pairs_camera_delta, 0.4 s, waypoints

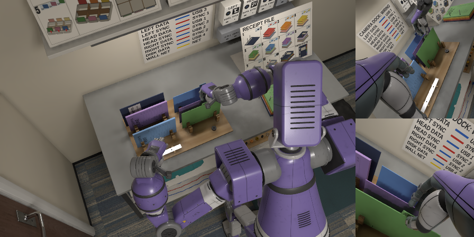R 128 -81 1439, -5 47 88, -41 -82 41, 20, tips 15 29 124, 23 64 125, 6 64 125, -10 40 66. L -64 154 1198, 4 46 89, -23 87 -44, 96, tips 15 12 123, 21 -106 124, 4 -106 125, -13 -107 122. Base. Camera 1432, -4 -46 -89

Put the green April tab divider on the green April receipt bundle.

R: position x=+1 y=+7 z=+15 rotation rx=+0.0 ry=+0.0 rz=+0.1 grip=-8 thumb thumb_x=+0 thumb_y=+4 thumb_z=+0 index index_x=+1 index_y=-4 index_z=+0 middle middle_x=+0 middle_y=-4 middle_z=+0 ring ring_x=+0 ring_y=+0 ring_z=+0 | L: position x=+0 y=+0 z=+0 | base forward=+0 left=+0 turn_left=+0.0
